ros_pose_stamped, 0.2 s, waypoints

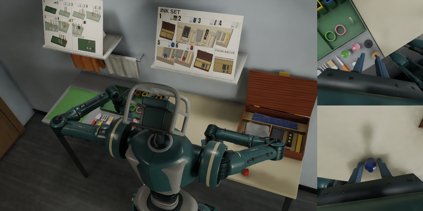R 305 -123 17, 0 0 -100, 42 -91 0, 43. L 316 347 181, 14 -21 -97, -70 -71 5, 31. Base. Camera -568 -419 1512, 56 36 -75, 39 -91 -15
right_pose: {position: {x: 0.3054, y: -0.1232, z: 0.0174}, orientation: {x: 0.977, y: 0.214, z: 0.001, w: 0.001}}
right_gripper: {position: 0.0428}
left_pose: {position: {x: 0.3157, y: 0.3469, z: 0.1811}, orientation: {x: 0.918, y: -0.375, z: 0.105, w: 0.072}}
left_gripper: {position: 0.0306}
base: {forward: 0.0000, left: 0.0000, turn_left: 0.000}

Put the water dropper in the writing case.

right_pose: {position: {x: 0.3056, y: -0.1231, z: 0.0173}, orientation: {x: 0.977, y: 0.214, z: 0.002, w: 0.001}}
right_gripper: {position: 0.0378}
base: {forward: 0.0001, left: 0.0000, turn_left: 0.000}
